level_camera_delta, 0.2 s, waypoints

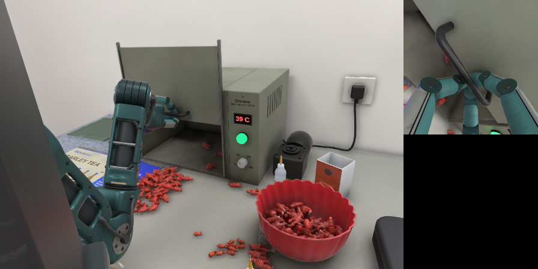R -103 258 749, 46 36 82, 84 -47 -26, 0, tips 0 -7 151, 5 3 151, -4 3 151. Camera 441, -3 40 92, 100 7 0

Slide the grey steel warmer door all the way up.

R500484498502500500545t500530478i465480463m535480464
